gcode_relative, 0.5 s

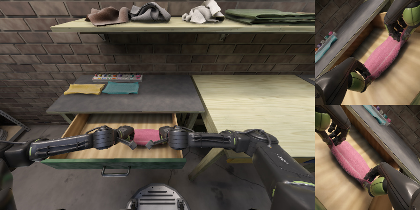R 369 -33 727, -5 -1 -100, 96 26 -5, 0, tips 18 45 121, 22 60 126, 4 57 125, -13 53 122, -27 54 109. L 371 151 727, -4 2 -100, -96 29 5, 2, tips 16 -42 122, 19 -60 125, 4 -58 125, -13 -53 122, -28 -55 109. Base. Head 0 45. Camera 103 1 1279, 71 0 -71, 0 -100 0

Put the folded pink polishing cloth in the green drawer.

T1 G91 G1 X-13.5 Y0.2 Z-17.6 A-0.6 B1.9 C0.0 S0.0
T2 G91 G1 X-12.5 Y-0.4 Z-17.5 A0.4 B1.8 C0.0 S0.0
